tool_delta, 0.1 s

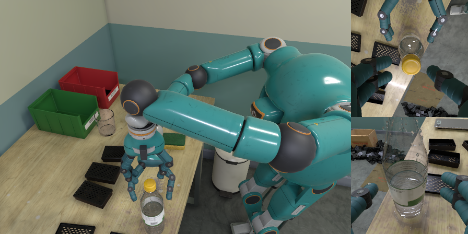R -75 664 460, 1 40 -92, -100 -1 -2, 84, tips 0 -51 145, 12 50 147, -12 50 147. L -74 535 430, 0 100 0, 100 0 7, 46, tips 0 32 146, 12 -31 146, -12 -31 146. Camera 778, -1 63 78, 100 1 0

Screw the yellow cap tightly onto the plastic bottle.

R505501463500500500501t500500500i500500500m500501500 L500500466500500500501t500501500i500499500m500500500
